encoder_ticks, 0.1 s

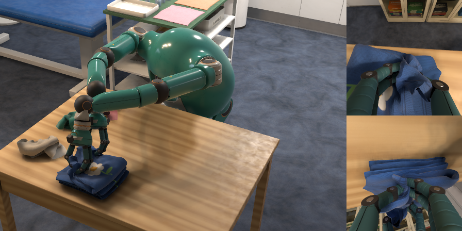R joints 135 13 -84 35 -81 58 123, 704 192 849, 39 39 -83, -39 89 24, 0, tips 0 -8 143, 12 8 145, -12 10 145. L joints 129 35 -82 27 -107 77 -49, 815 228 849, 43 27 -86, 35 -93 -12, 3, tips 0 9 142, 12 -11 145, -12 -11 144. Torso joints 277. Base. Camera 1565 1399 1978, -61 -57 -55, -70 72 2
3588,2196,1090,2451,1121,2712,3444,0,0,-8,143,12,8,145,-12,10,145,3515,2444,1119,2354,826,2921,1493,3,0,9,142,12,-11,145,-12,-11,144,277,0,0,2048

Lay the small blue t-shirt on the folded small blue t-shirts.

3588,2206,1082,2475,1111,2701,3464,9,0,-15,145,12,15,146,-12,15,146,3513,2440,1120,2347,828,2916,1491,0,0,-2,137,12,-2,141,-12,-2,141,277,0,0,2048
